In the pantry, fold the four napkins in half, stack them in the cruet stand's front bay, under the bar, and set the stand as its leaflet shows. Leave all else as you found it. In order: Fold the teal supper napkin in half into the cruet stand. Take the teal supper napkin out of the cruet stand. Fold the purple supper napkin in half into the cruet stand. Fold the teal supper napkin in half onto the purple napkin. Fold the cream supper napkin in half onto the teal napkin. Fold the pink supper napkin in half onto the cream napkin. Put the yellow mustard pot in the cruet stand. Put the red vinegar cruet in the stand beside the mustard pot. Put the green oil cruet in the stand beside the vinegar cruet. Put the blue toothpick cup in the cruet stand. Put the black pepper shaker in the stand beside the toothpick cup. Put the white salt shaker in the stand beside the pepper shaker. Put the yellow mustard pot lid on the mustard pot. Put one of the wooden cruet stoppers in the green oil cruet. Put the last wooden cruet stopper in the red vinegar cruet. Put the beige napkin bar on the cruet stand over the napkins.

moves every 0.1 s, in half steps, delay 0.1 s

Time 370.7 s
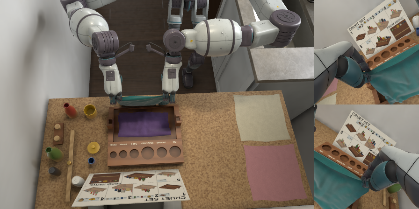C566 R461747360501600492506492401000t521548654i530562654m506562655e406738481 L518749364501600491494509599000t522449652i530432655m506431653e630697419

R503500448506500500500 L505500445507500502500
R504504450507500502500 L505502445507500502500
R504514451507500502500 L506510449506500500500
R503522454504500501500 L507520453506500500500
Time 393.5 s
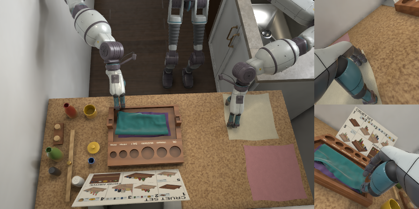C566 R461778370501596471505471405018t521538653i530577655m506577654e396737508 L601802368501600499497501600101t520503653i530382654m505381654e700725448

L455506503t506499500
L457506503
L458506504
L458506504t505499501m501500501
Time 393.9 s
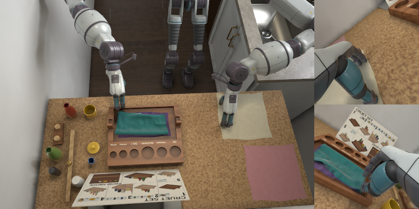C566 R461778370501596471505471405018t521538653i530577655m506577654e396737508 L593802368501600499497501600100t522502653i530382654m506382654e695726443

L458506504
L458508504
L458508504t504499500
L457508503t504499500m501501500
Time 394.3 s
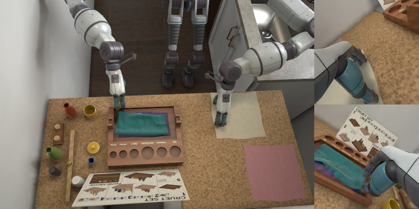C566 R461778370501596471505470405018t521538653i530577655m506577654e396737508 L585802369500600499497501600100t522502654i530382654m506381655e689728439

L457508503
L456506505
L460506504
L464506503500498502500t503499500
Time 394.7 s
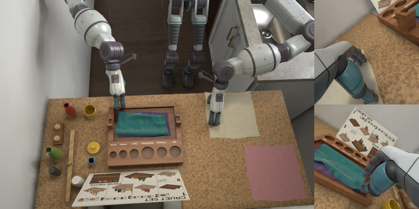C566 R461778370501596471505471405018t521538653i530577655m506577654e396737508 L577802370501600499497501600100t522502653i530382654m506382654e683729435

L472506503
L476506504500500500500
L484506502t502500500
hold
